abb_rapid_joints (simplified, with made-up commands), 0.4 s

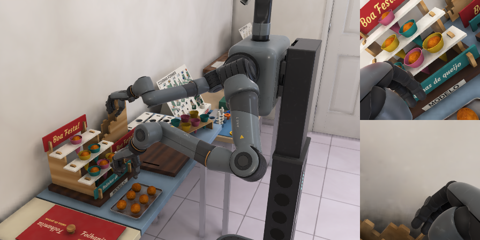R joints 47 11 -57 74 -7 -64 71, 688 71 186, 34 2 -94, 94 3 34, 17, tips 18 30 123, 25 62 124, 6 64 124, -14 65 121. L joints -29 41 3 131 27 -60 19, 410 378 112, -1 0 -100, -100 -3 1, 46, tips 16 -15 124, 26 -78 125, 6 -78 124, -13 -40 67. Torso joints 742. Base. Camera -256 1287 837, 40 -81 -42, -90 -44 -1
T_ROB_R: MoveAbsJ [47.4,11.0,-56.7,74.4,-7.0,-64.3,71.1], v10, fine, tool0;
T_ROB_R: g_MoveTo 17.1;
T_ROB_R: Set_thumb [17.5,29.6,123.2];
T_ROB_R: Set_index [24.9,62.2,124.4];
T_ROB_R: Set_middle [5.6,64.2,124.4];
T_ROB_R: Set_ring [-14.2,64.9,121.2];
T_ROB_L: MoveAbsJ [-29.2,40.6,2.8,130.5,27.4,-60.1,19.4], v10, fine, tool0;
T_ROB_L: g_MoveTo 45.9;
T_ROB_L: Set_thumb [16.5,-15.4,123.6];
T_ROB_L: Set_index [26.4,-77.8,124.7];
T_ROB_L: Set_middle [5.6,-77.7,124.3];
T_ROB_L: Set_ring [-13.1,-40.2,66.5];
Set_torso [742.0];
Set_base [0.0,0.0,0.0];

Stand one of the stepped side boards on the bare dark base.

T_ROB_R: MoveAbsJ [47.0,9.3,-57.9,68.8,-8.9,-60.1,73.4], v80, fine, tool0;
T_ROB_R: g_MoveTo 19.3;
T_ROB_R: Set_thumb [16.6,28.6,123.0];
T_ROB_R: Set_index [24.8,64.8,124.2];
T_ROB_R: Set_middle [5.6,64.4,123.9];
T_ROB_R: Set_ring [-14.5,64.7,121.3];
T_ROB_L: g_MoveTo 46.2;
T_ROB_L: Set_thumb [16.4,-15.3,124.0];
T_ROB_L: Set_index [26.1,-78.1,125.2];
T_ROB_L: Set_middle [5.6,-78.0,124.4];
T_ROB_L: Set_ring [-13.2,-39.7,66.6];
